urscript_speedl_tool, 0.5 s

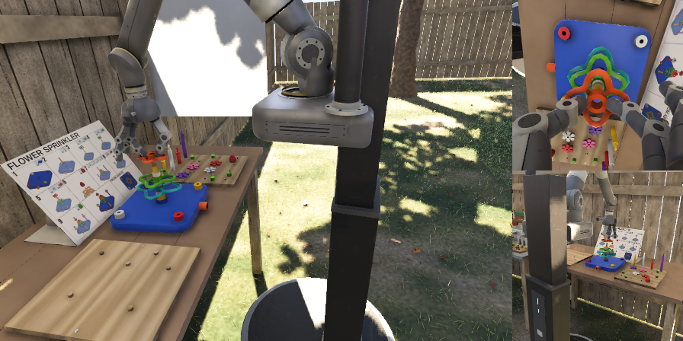R -357 352 917, 3 100 0, -100 3 9, 26, tips 0 -27 175, 30 94 176, 0 22 177, -30 99 175. Base. Camera 559, -2 43 90, 100 5 0

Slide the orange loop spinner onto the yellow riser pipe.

speedl(in_tool([-0.002, 0.001, 0.029, 0.01, 0.03, -0.01]), a=5)
rq_move(236)
set_thumb([0.000, 0.000, 0.000])
set_index([0.000, 0.000, 0.000])
set_middle([0.000, 0.000, 0.000])
set_ring([0.000, 0.000, 0.000])
set_base([0.000, 0.000, 0.000])
